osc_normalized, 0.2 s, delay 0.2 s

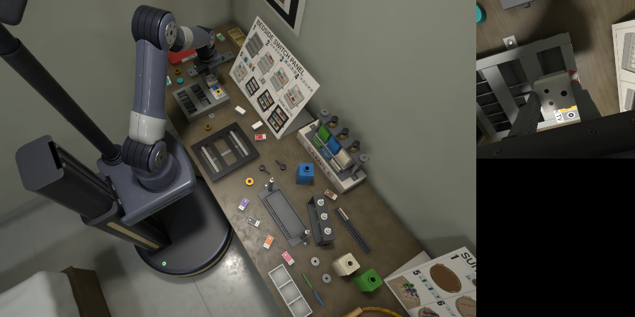R 434 297 107, 0 -1 -100, 100 1 0, 44. Base. Camera 128 -507 1122, 19 37 -91, 86 -51 -3

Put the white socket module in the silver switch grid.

[0.000, 0.029, -0.011, 0.000, 0.000, 0.000, 0.38, 0.000, 0.000, 0.000]
